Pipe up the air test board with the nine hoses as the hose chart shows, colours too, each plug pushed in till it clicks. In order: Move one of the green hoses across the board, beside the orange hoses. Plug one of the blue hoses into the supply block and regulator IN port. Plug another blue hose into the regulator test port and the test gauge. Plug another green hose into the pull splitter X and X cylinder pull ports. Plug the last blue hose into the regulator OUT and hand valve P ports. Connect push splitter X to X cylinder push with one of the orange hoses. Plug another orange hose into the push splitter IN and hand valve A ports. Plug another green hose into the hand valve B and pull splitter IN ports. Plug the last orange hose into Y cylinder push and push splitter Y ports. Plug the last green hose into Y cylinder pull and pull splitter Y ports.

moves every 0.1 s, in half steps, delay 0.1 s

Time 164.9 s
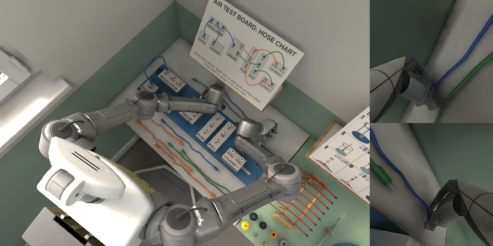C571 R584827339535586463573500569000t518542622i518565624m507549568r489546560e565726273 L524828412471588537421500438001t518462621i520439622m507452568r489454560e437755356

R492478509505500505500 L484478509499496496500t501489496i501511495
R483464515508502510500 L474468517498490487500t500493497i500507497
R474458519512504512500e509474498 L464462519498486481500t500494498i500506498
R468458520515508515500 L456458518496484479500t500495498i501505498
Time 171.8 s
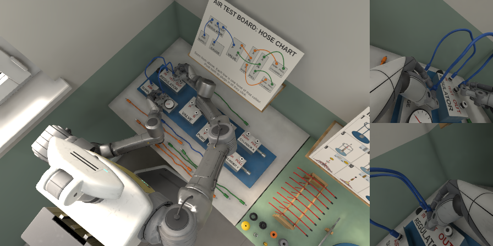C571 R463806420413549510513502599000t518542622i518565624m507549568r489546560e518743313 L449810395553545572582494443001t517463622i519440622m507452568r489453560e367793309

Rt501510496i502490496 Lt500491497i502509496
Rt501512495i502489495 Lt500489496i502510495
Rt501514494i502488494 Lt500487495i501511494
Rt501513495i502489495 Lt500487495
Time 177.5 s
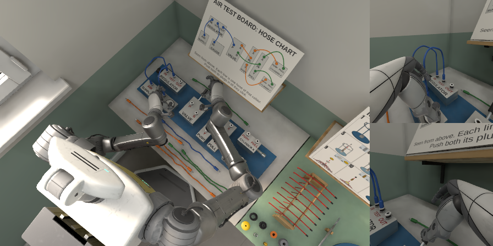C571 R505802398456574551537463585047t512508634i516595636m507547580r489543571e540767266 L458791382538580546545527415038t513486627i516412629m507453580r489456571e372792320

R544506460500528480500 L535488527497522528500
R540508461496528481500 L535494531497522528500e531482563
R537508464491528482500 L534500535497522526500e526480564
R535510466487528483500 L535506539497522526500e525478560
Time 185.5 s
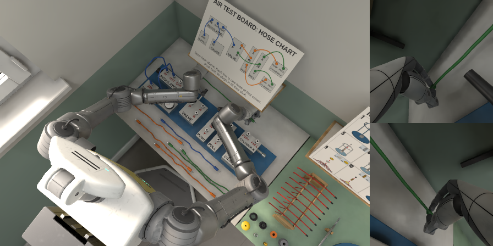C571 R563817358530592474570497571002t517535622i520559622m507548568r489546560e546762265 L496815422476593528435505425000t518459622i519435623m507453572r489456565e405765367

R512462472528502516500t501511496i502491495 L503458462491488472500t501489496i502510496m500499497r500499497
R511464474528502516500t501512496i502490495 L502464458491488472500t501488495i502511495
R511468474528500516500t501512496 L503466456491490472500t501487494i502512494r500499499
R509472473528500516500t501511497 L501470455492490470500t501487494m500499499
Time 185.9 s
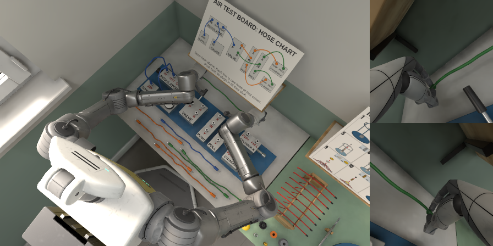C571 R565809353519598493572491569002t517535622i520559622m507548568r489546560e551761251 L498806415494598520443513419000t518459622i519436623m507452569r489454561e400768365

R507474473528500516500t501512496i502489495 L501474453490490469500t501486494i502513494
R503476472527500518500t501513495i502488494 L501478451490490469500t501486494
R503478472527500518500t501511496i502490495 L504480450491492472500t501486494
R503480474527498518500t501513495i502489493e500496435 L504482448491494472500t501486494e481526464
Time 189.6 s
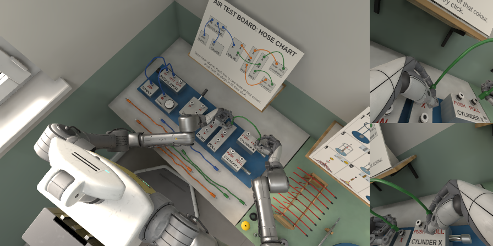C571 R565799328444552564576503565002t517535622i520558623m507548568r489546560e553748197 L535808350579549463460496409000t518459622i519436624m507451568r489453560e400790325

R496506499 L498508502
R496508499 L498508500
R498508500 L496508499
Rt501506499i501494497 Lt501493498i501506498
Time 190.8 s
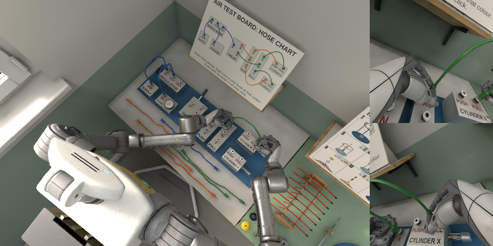C571 R565801328444552564576503565002t517535622i520558622m507548568r489546560e553749198 L535810350579548463460496409000t518459622i520436624m507451568r489453560e400790324

Li499499500
R496498499498500500500t500499500i500501500 Lt500501500i500499500
R492498500494500499500t500499500i500501500 L502496498501500506500t500501500i500499500
R489496502490500498500t499497500i499503500 L506492499502500513500t500503500i500497500e514488531
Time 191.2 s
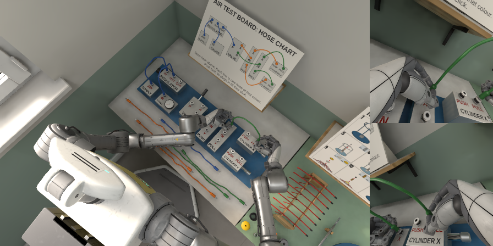C571 R565801328444552564576503565004t517533622i520559622m507548568r489546560e553749197 L535810350579548463460496409001t518460623i518434624m507451568r489453560e400790324

R491496502493500497500i499503500 Lt499505499i499495499e513490529
R496496501496500497500t500499500i500503500 L500496500501502504500i499497499
Rt500501500i500502500m500500502r500499502 Li500499500m500501502r500501502
Rt500502500i499504501m500499506r500499505 Lt500502500i500502500m500501506r500503506
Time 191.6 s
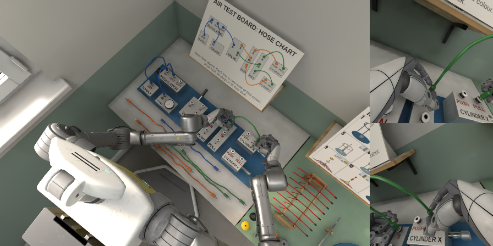C571 R564801328444556562576505564008t516531622i519563622m507548568r489546560e552750198 L536810350576553463460494409008t517465622i518430623m507451568r489453560e401788328

Rt500502500i499504501m500500506r500499506 Lm500502508r500503507
Rm499500507r500499506 Li500501500m500501508r500502507
Rm499500506r500499505 Lm500500506r500501505
R496498499i500501500m500499504r500499504 Lm500500502r500500504
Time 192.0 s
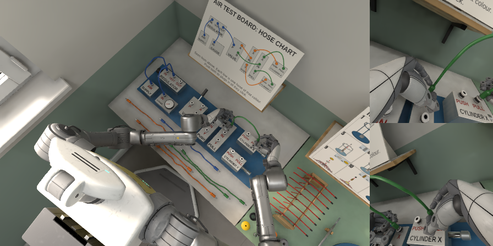C571 R564801328444556561576505564008t517533622i518567623m507548575r489545566e552750198 L536810350576554463459494409008t517467622i518432623m507454576r489456567e401788329

Rm500500502r500499503 Lm500499502
Rm500500502
hold
hold
R498496500500498500500t500504500i500497500 L498498500500498500500t500498500i500503500
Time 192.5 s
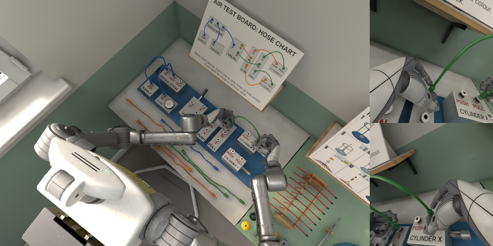C571 R564801328444556561576505564008t517533622i518568623m507547580r489543571e552750198 L536810350576554463459494409008t517467622i518432623m507453580r489456571e401788329

Rt501505500i500495500 Lt501496500i501504500
R498496500t501505500 Li501505500
Rt501505500i501495500 Lt501496500i501505500
Rt500501500i501495500 Lt500496500i500505500
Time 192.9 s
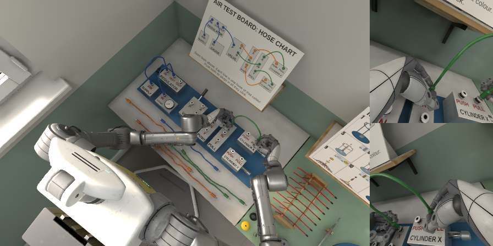C571 R564801328444556561576505565002t517537623i519565624m507547580r489543571e553749198 L536810350576554463460494408003t517463622i519436624m507453580r489456571e401788328

R496500499t501505498i501495498 Lt500497499i500504498
R496506499t502516494i503486492m500500497r500501498 L498506500t501486494i502514492m500500498r500500498
R496514499500502500500t503526488i504478485r500500497 L498514500t502476489i505522485m500500496r500500497
R498518500t503528486i504476483m500500496r500500497 L496518499t503474488i506524484r500500497
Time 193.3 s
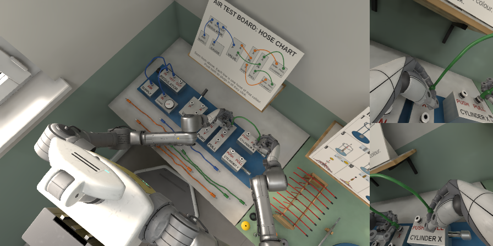C571 R564802328444556561576505565000t518539622i520562623m507547578r489544570e553749198 L536810350576554463460494409000t518461621i519438623m507453578r489456570e401788328

R500520500t503527487m500500497r500500497 L496520499t502474488i505524485m500500497r500500497
R500518500t503527487i504476485m500500497r500500497 L498520502t502475488m500500497r500500497
R500516500t503527488i504477487m500500497r500500497 L498520502500500502500t502475489m500500497r500500497
Rt503528488m500500497r500501497 L498512502t503475489m500500497r500499497
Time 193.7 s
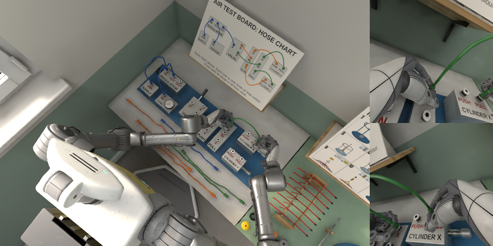C571 R563803328444555562576505565000t518539621i520561622m507547574r489544566e552751199 L536812350576553463460495409000t518461621i520438622m507452574r489456566e402789327

Rt503528488m500500497r500501497 L498510502t502475489m500500497r500499497
R500504500t504528487m500500497r500501497 L498506502t502475489m500500497r500499497
R500500500t504528487i505477486m500500497 L498500502t502475489m500500497
Rt504528487m500501497r500501498 Lt502475489m500499497r500499498
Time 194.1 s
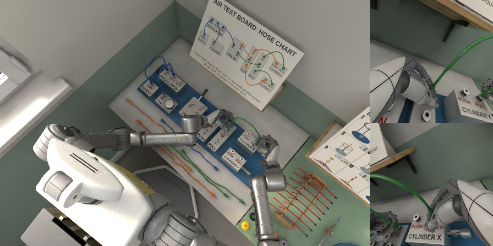C571 R564803328444556562576505565000t518539621i519561622m507547570r489545562e552751199 L536812350576554463460495409000t518461621i520438622m507452570r489455562e402789327

R498500500t504528487 Lt503475489
Rt504528487m500501499r500501499 Lt503474488r500499499
Rt504528487 Lt503474488
Rt503522491i504482490 Lt502480492i503519489
Rt501508497i501493497 Lt501493498i501507497
Rt500499500i500499500 L498500502500502500500t500501500i499500500
R498500500i500501500 L498500500500500500500
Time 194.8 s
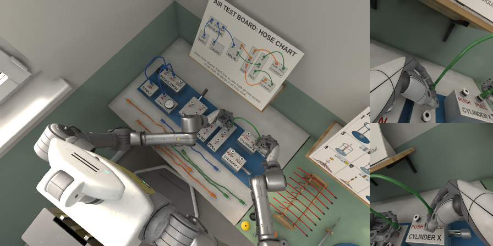C571 R564803328444556562576505565000t518539622i519561622m507548568r489546560e552751198 L536812350576554463460494409000t518461621i520438623m507451568r489454560e402789327

R498500500498498500500 L498502500500498500500t500501500i500499500
Rt500500499i500501500
R498498498500500500500t500498500i500502500 L494496501t500502500i501497500
R505494487498502498500t499495500i499506500m500499504r500499503 L480486506502500500500t499504500i500496500
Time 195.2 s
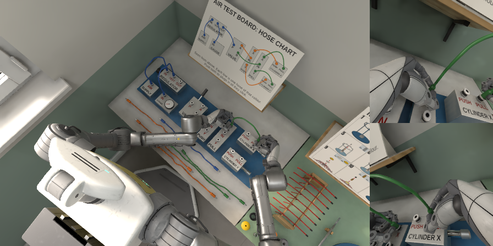C571 R564803328444556561576505565003t517536622i519563623m507548568r489546560e553750198 L536813350576554464460494408003t517463621i519436623m507451568r489454560e402789327

R511488476495502493500t499494500i499506500m500499506r500498506 L465474514505500505500
R512482468492500486500t499497501m500500506r500497507 L450464517510498510500i499497500m500501505r500502505
R508482467489500482500i500502501m500500507r500499506 L440458515515496515500m500502508r500503507e461494535
R502486468486500479500m500500506r500500505 L435458510518494522500t500501501m499501509r500503507e464492540
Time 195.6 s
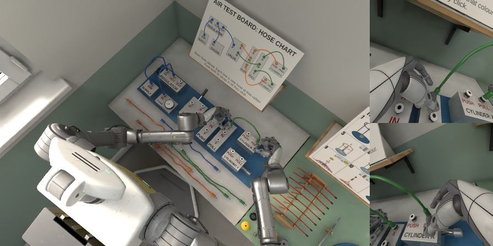C571 R566802324447560559577504564011t516531622i518569623m507547573r489544566e552748195 L530808352574558466461496408009t517467621i519432623m507452569r489454561e396789330

R495488473486500477500 L436460504520492524500i499499501m499500506r500501506e472490539
R490490480486500477500m500500502 L441464499520492524500t500501501m500500504e482492527
R487492483486502477500 L444468495519492526500e493494517
R484494487486502477500m500500501 L446472494519492526500m500500502e500496510
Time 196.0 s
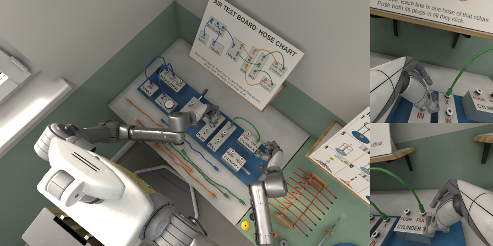C571 R567800318458574553577498564011t516531623i518570624m507547579r489544571e550748190 L517801354566573479466503406010t517468622i518430624m507453578r489457570e389788336

R480496490486502477500 L448476494519490526500r500500501e505496507
R479496494486502479500 L451478492517490526500
R479498494487502481500 L454482493513492525500
R480500496489502484500 L462486495512494521500
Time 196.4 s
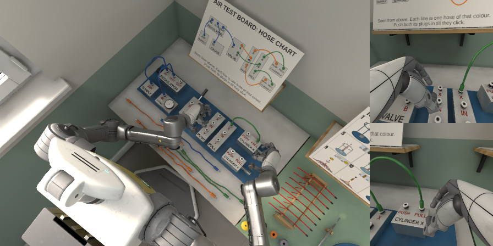C571 R564800315470583547577492563011t516531623i518570624m507547580r489544571e546752189 L507797354554584492471510405010t517468622i518430624m507453580r489457571e389787337

R480500496491502484500 L466488495511494518500
R484498499492502488500 L472490497509496516500
R486498499494500491500 L478494496506498513500
L486496497503498507500
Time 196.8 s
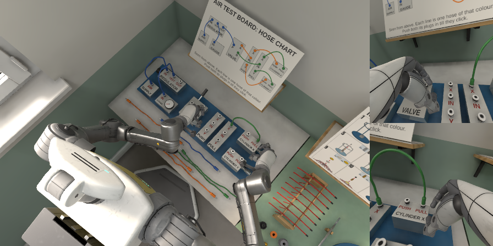C571 R561800314482590540577488562011t516531623i518570624m507547580r489544571e544755190 L498794353541591502474514404010t517468622i518430624m507453580r489457571e390787337

hold
hold
hold
B496499499
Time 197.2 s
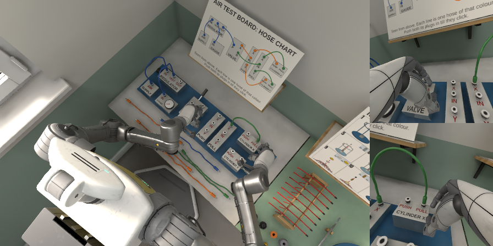C571 R560800314484591538577487563011t516531623i518570624m507547580r489544571e544756190 L497794353538592504475514404010t517468622i518430624m507453580r489457571e390787337

B485496496
B469493492
B455490488
B447488485
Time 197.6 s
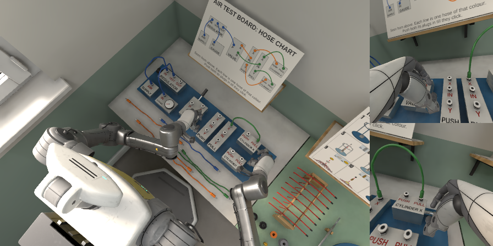C571 R559801305484591538578488562011t516531623i518570624m507547580r489544571e541755183 L496795345538592503473514405010t517468622i518430624m507453580r489457571e389787332

R495496495 B446488485
B451489487
B462492489
B478495493
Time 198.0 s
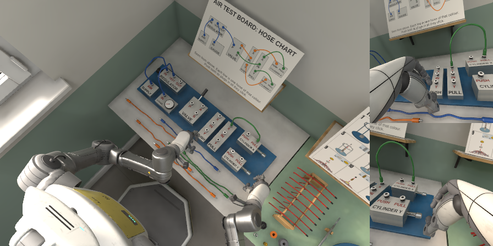C571 R552800278486591540580487559011t516531623i518570624m507547580r489544571e530756158 L491794320539592502469515406010t517468622i518430624m507453580r489457571e384787312

hold
hold
hold
hold
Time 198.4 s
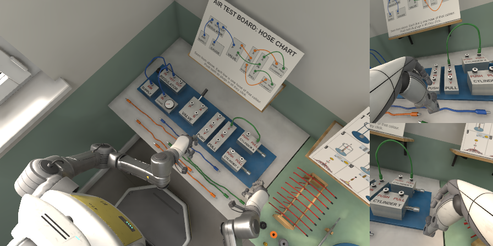C571 R551801274486591539581487558011t516531623i518570624m507547580r489544571e527756151 L490795317538592501469514406010t517468622i518430624m507453580r489457571e383787308

hold
hold
hold
hold
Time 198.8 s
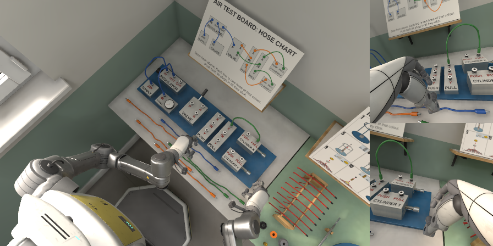C571 R551800274486591540581487558011t516531623i518570624m507547580r489544571e526756151 L490794317539592501469514406010t517468622i518430624m507453580r489457571e383787308

hold
hold
R488498500495500495500t500499500i500501500 L482496499505498507500t500501500i500499500
R480500500490502488500t499495500i499505500 L465492499509496514500t499505500i499496500
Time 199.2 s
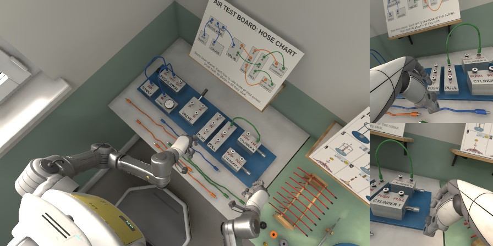C571 R551800274486591539581487558011t516531623i518570624m507547580r489544571e527756151 L490794317538592501469514406010t517468622i518430624m507453580r489457571e383787308

R469502504483502482500 L449492502512494521500
R458502506480502478500 L435494508515494527500
R449506512474502475500 L424500514516494534500
R440510517470502474500 L416506522515496538500e479506492
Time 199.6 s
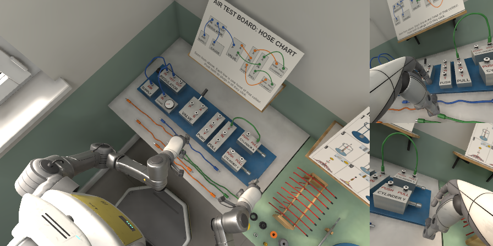C571 R545801274499596528579484558018t516527623i517575624m507547580r489544571e525760155 L479793318523597512469518407017t516473622i517426624m507453580r489457571e382787308

R434514524468502475500 L410514535511500539500e463516468
R432516527468500477500 L410520546507504538500e452520454
R433518532469498482500 L411526558503508537500e446516461
R436518536470496486500 L415532569499512536500e444502495
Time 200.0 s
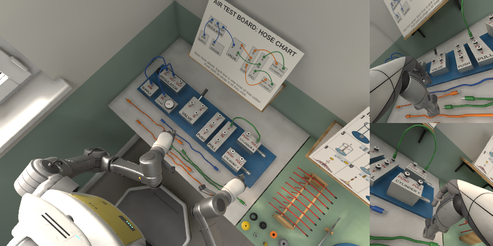C571 R533805278516598507577483561019t516526623i517575624m507547580r489544571e523770171 L460797326498598518464516408017t516473622i517426624m507453580r489457571e375789303

R441522540472496488500 L420534576495516534500e441488533
R447522541474496489500 L427534584494518533500e438476555
R450524539473494491500 L432536587492520531500e441468560
R454526538475494493500 L438538586490522529500e443464560
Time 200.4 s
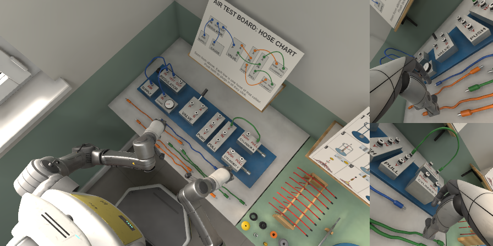C571 R522809285525596489574489566019t516526623i517575624m507547580r489544571e520778190 L443804342476596516451502413017t516473622i517426624m507453580r489457571e363788307

R460528537477494493500 L446540581491524527500
R466528536477494493500 L455540575491522523500
R477530532479492492500 L465540563494520519500
R484530528483494493500 L474538550497518516500
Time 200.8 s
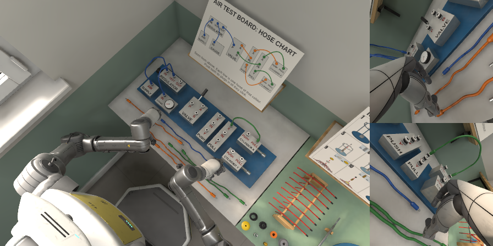C571 R514816293531591474571497571019t516526623i517575624m507547580r489544571e515781206 L432813359460591515439486422017t516473622i517426624m507453580r489457571e353780318

R494530521487496493500 L486534532500514512500
R501526516489496494500e500496533 L493530517502510511500
R504516509 L499518504
R502504502498500498500 L500506500
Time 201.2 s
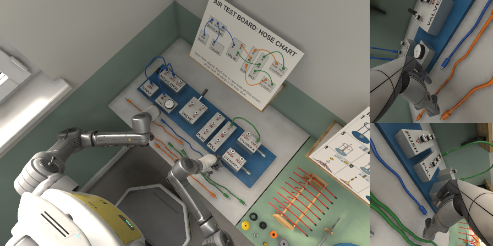C571 R514821297537587466568500573019t516526623i517575624m507547580r489544571e513781214 L429820366453586518433479428017t516473622i517426624m507453580r489457571e350777323

R500500498
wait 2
R500498498
L501498496
R503498496 L503498496
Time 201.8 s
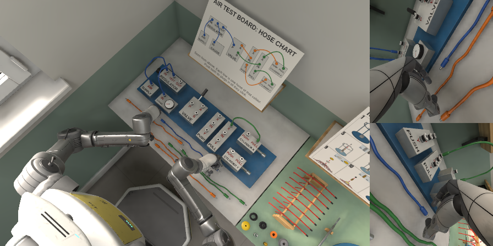C571 R514822297537586466568500573019t516526623i517575624m507547580r489544571e513781215 L429820366453587518433479428017t516473622i517426624m507453580r489457571e350777323

hold
L500498498
hold
hold
L500512490
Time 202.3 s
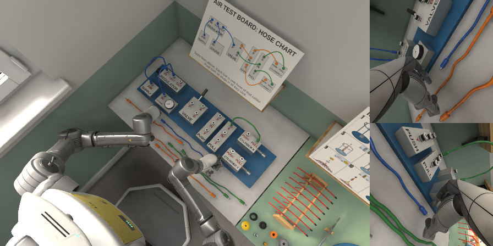C571 R514822297537586466568500573019t516526623i517575624m507547580r489544571e513781215 L430820365453587518433479428017t516473622i517426624m507453580r489457571e350777323

L501526482
L503530482
L502526488
L500516492
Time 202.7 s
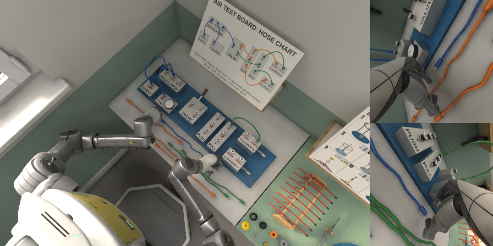C571 R514822297537586466568500573019t516526623i517575624m507547580r489544571e513781215 L430825363453587518433479428017t516473622i517426624m507453580r489457571e350779320

L494506487e496498499
L490500478
L490498467
R498500498 L495498460i500499499
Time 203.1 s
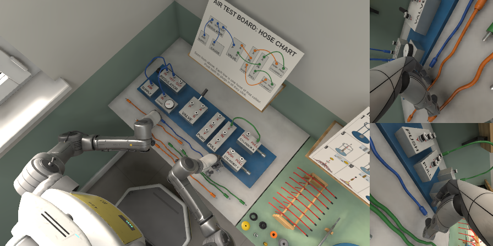C571 R514822297537586466568500573019t516526623i517575624m507547580r489544571e513781215 L429827361453587518433479428017t516473622i517426624m507453580r489457571e349779319

L504498456
L509498463
L513496476
L518484491
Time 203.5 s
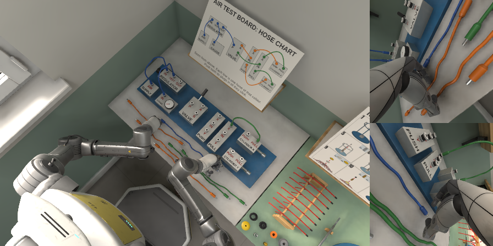C571 R514822297537586466568500573019t516526623i517575624m507547580r489544571e513781215 L430827353454587519433480428018t516473622i517425623m507453580r489457571e349781315

L525470507502500500500
L539468522509500494500
L549476530519500485500
L555490533524500482500e528500514
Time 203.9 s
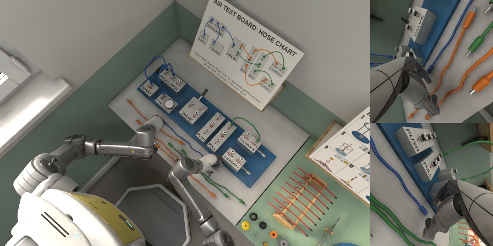C571 R514822297537586466568500573019t516526623i517575624m507547580r489544571e513781215 L434823353454587520433481428018t516473622i517425623m507453580r489457571e354782317

L553502533521500484500e526500511
L535504521512500488500
hold
hold
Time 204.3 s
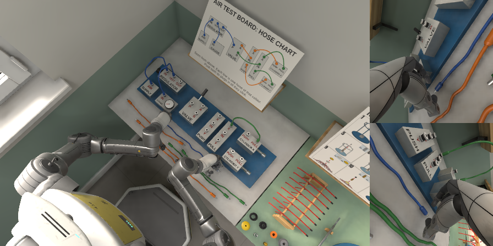C571 R514822297537586466568500573019t516526623i517575624m507547580r489544571e513781215 L445822361464587532432499426018t516473622i517425623m507453580r489457571e359782318

hold
hold
L498500500502500500500
L498500502
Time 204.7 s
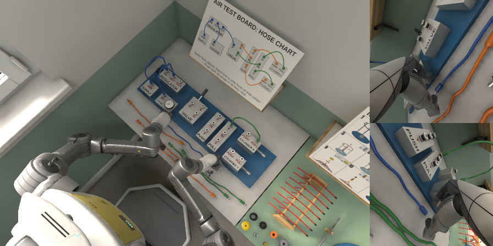C571 R514822297537586466568500573019t516526623i517575624m507547580r489544571e513781215 L446822361465588532432500426018t516473622i517425623m507453580r489457571e359782318

hold
hold
hold
R498510498 L500510500500498500500t500497500i500503500
R498520500500502500500 L502520500t500497499
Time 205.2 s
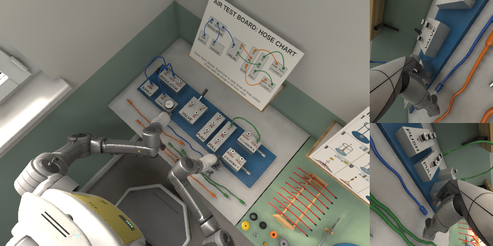C571 R514822297537586466568500573019t516526623i517575624m507547580r489544571e513781215 L445822361464587533432500426018t516473622i517425623m507453580r489457571e359782318

R498526500 L502526500500498500500t501488497i502511497m500500498r500499498
R500524500500502500500 L502524500500498500500t500499500i500502500m500499500r500499500
R500520498 L500520500t500494499i501506498m500500499r500500499
R500514498 L500514498t499504502i499496502m500500501r500500501
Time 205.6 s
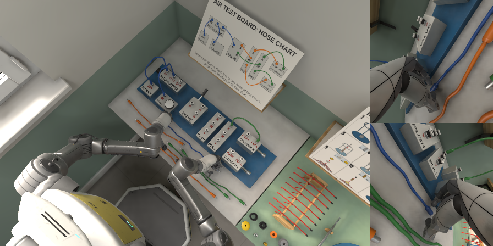C571 R514827297536586465569500572019t516526623i517575624m507547580r489544571e512782215 L446827362464587532434500425007t517465621i519432622m507453579r489456570e360783317

R498508498 L500506498t499503501m500500501
R498508498500500502500 Lt499505501r500500501
Li499496502
Lt499504501i499495502
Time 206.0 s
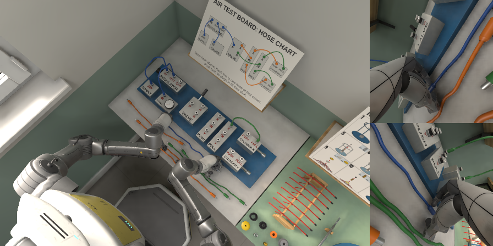C571 R514828297537586466570499572018t516526623i517574623m507547580r489544571e511782215 L446828361464587532434500425009t517468622i518432622m507453580r489456571e360783317

Rt500503499i500499500 Lt500500501i500498502
Rt501506500i501496501 Lt500496501i500502502
R500506498 L498506500i500503501
R500508498t501505500i501496500 L498508500t501495500i500504501
Rt501505500i501495500 L496510499t501494500i501504501
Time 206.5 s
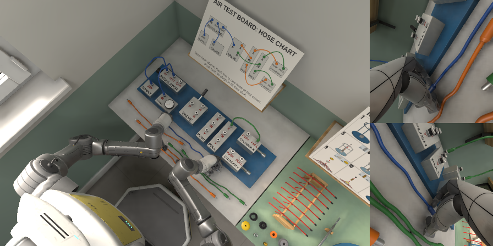C571 R514828297536587466570499572012t516531622i518572624m507547580r489544571e511782215 L446828361464587533434501425008t517467623i518433623m507453580r489456571e360783317

Rt501505500
Rt501505500 Lt501495500i501505500
Rt501505500i501495500 Lt501495500
Rt501505500 Lt501495500
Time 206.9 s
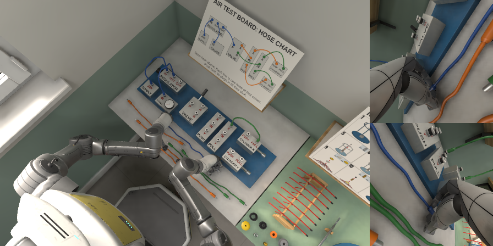C571 R514828297536587466570499572007t517535622i518570623m507547580r489544571e511782215 L446828362464587533434501425002t518462622i519435624m507453580r489456571e360783317

Rt501505500 Lt500498499i500502499
Rt501505500i501495500 Lt500493497i501507497m500500498r500500498
Lt501489495i502512494m500500496r500500497
Rt501504500 Lt501487495i502513494r500500497
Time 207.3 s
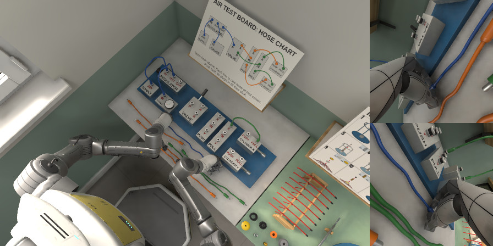C571 R514828297536587466570499572001t518540622i518568624m507547580r489544571e511782215 L446828362464587533434501425000t518460622i519435623m507453579r489456571e360783317

Rt500499500i500499500 Lt501488496i502512495m500500497r500500497
Rt500505498i501494498m500500499r500500499 Lt501488496m500500497r500500497
Rt501509496i502489495m500500496r500500497 Lt501488496m500500497r500500497
Rt501513495i502486494 Lt501488496m500500497r500500497
